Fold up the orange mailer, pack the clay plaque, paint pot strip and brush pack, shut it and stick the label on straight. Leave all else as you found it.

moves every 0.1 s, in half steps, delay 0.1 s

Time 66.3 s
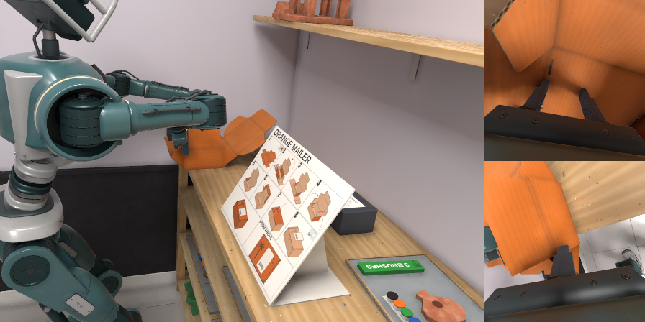C522 R460636589516587547513545412000e484571498 L466649636501600500531499405059e392585620

R480492433501500502500e525482460
R463486438494500502500e514480475
R459470460487498502500e500472497
R466456483481498504500e489462515
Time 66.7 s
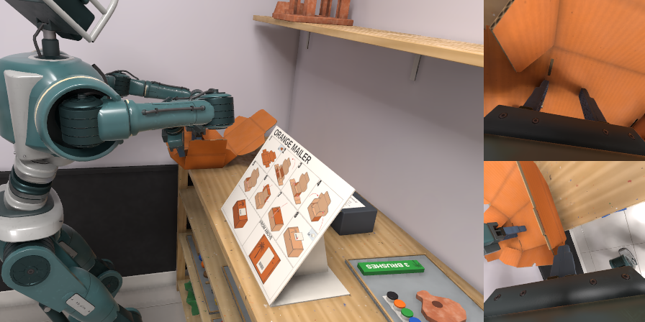C522 R457633577515587547513545412000e489568491 L466649636501600500531499405059e392585620

R476444507476496507500 L491526501
R486440522471496508514 L490522497
R500452517470494506500 L497520478
R513468505472492505527 L505520455
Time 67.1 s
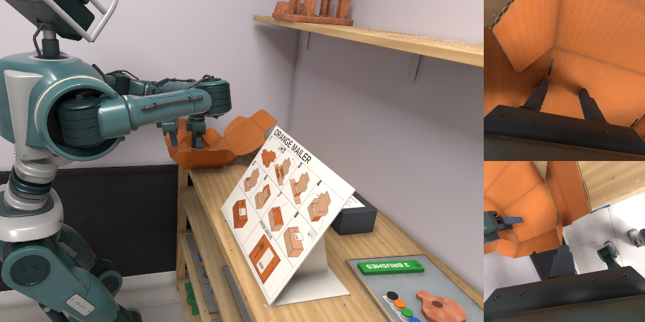C522 R451620577510595530514529405000e484559498 L465649636501600500531499405059e391585621

R534480493475490506500 L512520437
R551486486476490507537 L516520432
R564494479481492508500 L517520434
R569500473487494509540 L517520437
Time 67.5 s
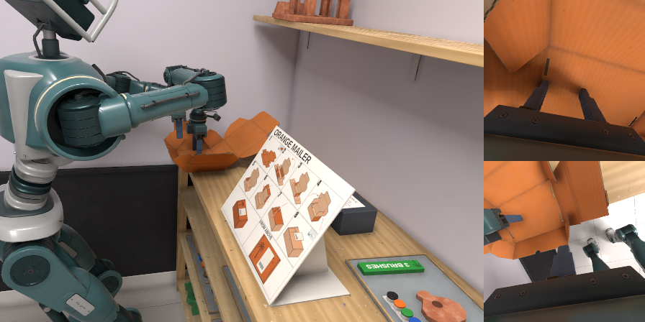C522 R457616576505599515519514403002e483558499 L467649627500600499531499405059e393585620

R573502468487496509535 L515520435
R573502468487496509531e518504473 L517520434e519506489
R573504468490496507500e518504470 L514520434
R575506464493496507514e520506469 L514520434
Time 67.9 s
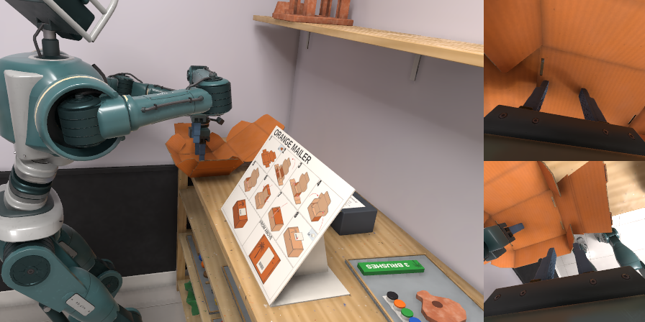C522 R472616569498600505522505403038e487560493 L471649615501600500531499405059e396586618

R575508461493498507500e518508467 L516520432
R575508461495500506500e517508468 L516520437
R574510462496500505500e516508467 L515520435
R574510462496500505503 L515518435
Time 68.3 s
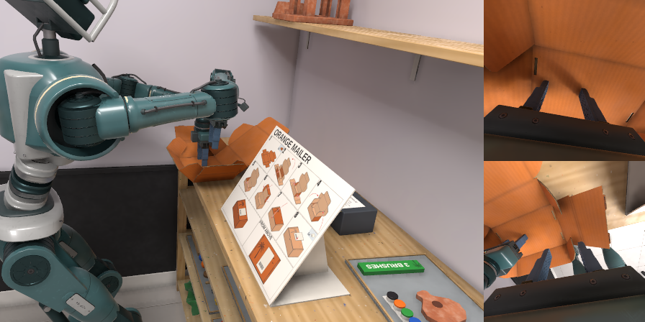C522 R487617561493600500523502403052e491561486 L474649603500600500531500405059e400586616

R575510461495500506500 L514518434
R572508463496500505500 L515520438
R548506478 L508524463
R519504492498500501500 L500528486
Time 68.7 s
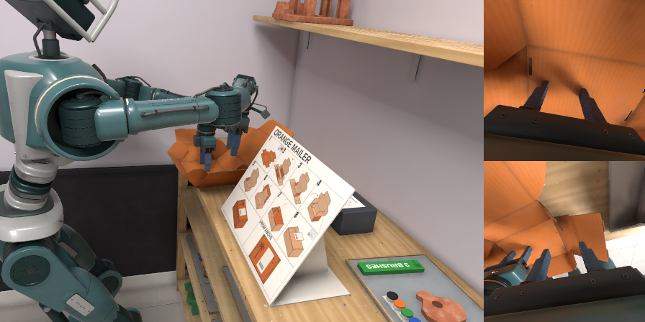C522 R502618553489599498523500403055e493564481 L478649592500600500531500405059e405588612

R503502500 L496528498
hold
hold
hold
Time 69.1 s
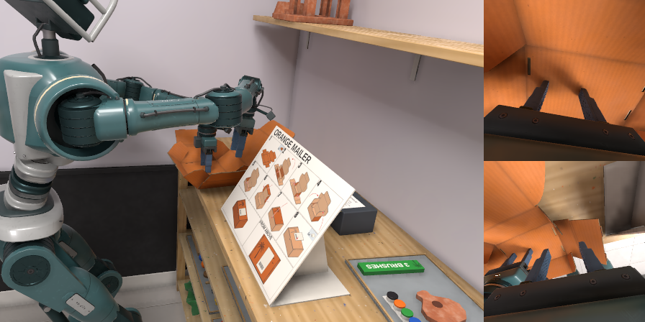C522 R504619552488599497523500403055e493564481 L478649590500600500531500405059e406588612

R509506509500496500500 L494484499498492501504
R516508516500492500500 L491444504496480501513
R517508517500490500500 L488416511490462497500
R516506516500490500500 L482416513486448498509e468466528
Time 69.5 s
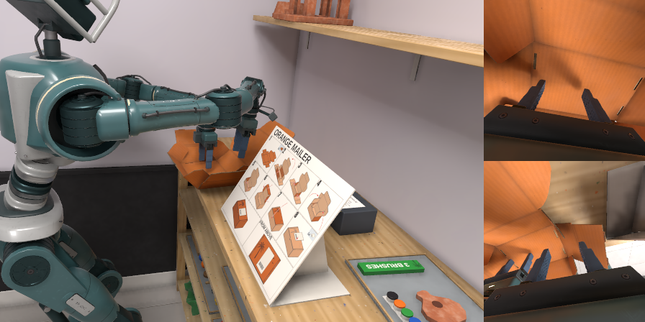C522 R507620554488599497527500404055e492564483 L477642591500600498540498408072e405586613

R517508517500490500500 L480426514483442497500
R519510516500490500500 L480432514483440500506
R516508516500490500500 L475460503485440503500
R516508516502490499500 L471486491486438508506
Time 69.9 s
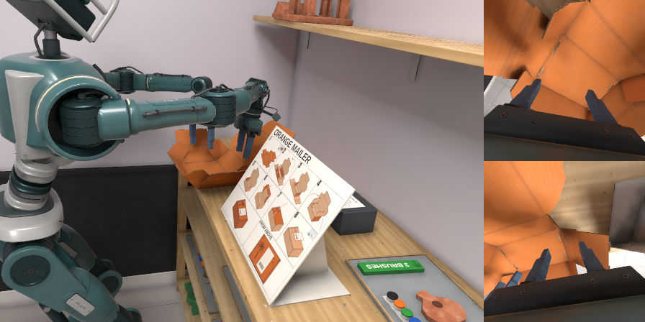C522 R510621557488599496534500406055e490566489 L473627593505599487573488433086e398581618

L467504482487438509500
L467504482487438509506e468506513
R502500499 L467506482485438510500e468504513
L470504482485438510506
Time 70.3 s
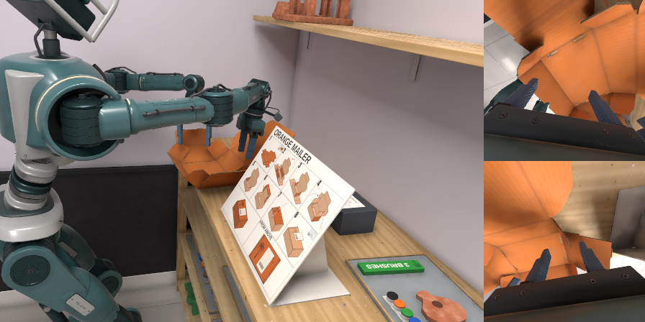C522 R512622559489599496537500407055e488566493 L466627590506598480596489473098e391582621

L470504482485440510500
L470506482487440509506
L468522483487440509500
L471542484489444508500
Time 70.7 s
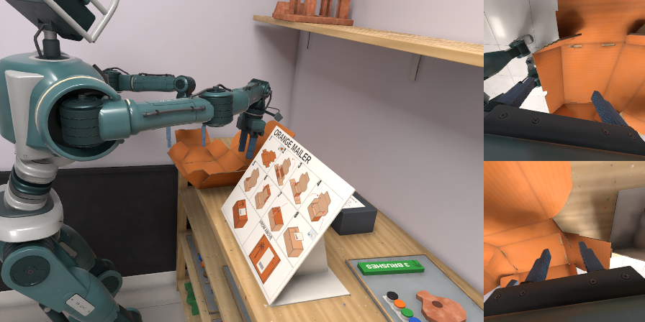C522 R512622559489599496537500407055e488567492 L459629586510596473597497523110e382584624

L481572491492466506500
L492592496497486502500
L499576498
L500544500e502510496
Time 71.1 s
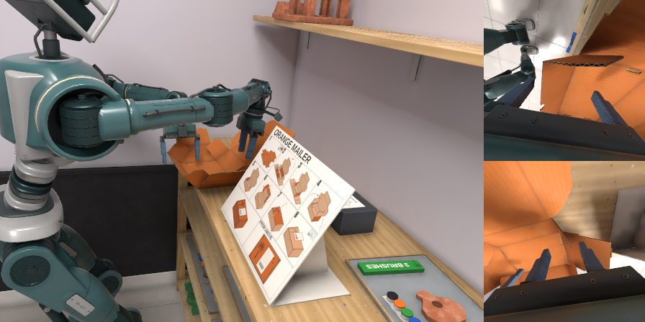C522 R512622559489599496537500407055e488567492 L456644584512595471592500538110e378590624

L500526500
L500524500
L500524500
L500524500
